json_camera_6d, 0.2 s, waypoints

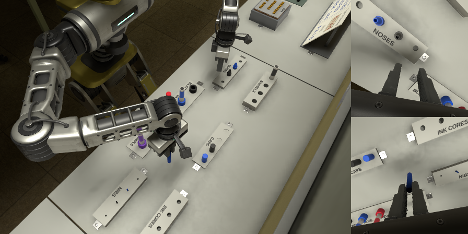R -20 102 813, 0 55 84, -70 60 -39, 11. L 182 -211 1098, 0 55 84, -22 81 -54, 30. Base. Camera 906, 0 -54 -84
{"right": {"position": [-0.020, 0.102, 0.813], "rotation": [0.718, 0.581, -0.382, -0.696, 0.602, -0.392], "gripper": 0.011}, "left": {"position": [0.182, -0.211, 1.098], "rotation": [0.975, 0.189, -0.118, -0.223, 0.815, -0.535], "gripper": 0.030}, "base": [0.000, 0.000, 0.000]}

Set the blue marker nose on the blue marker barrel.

{"right": {"position": [-0.011, 0.053, 0.835], "rotation": [0.734, 0.570, -0.370, -0.680, 0.618, -0.395], "gripper": 0.008}, "left": {"position": [0.224, -0.232, 1.123], "rotation": [0.994, 0.092, -0.065, -0.112, 0.836, -0.538], "gripper": 0.030}, "base": [0.000, 0.000, 0.000]}
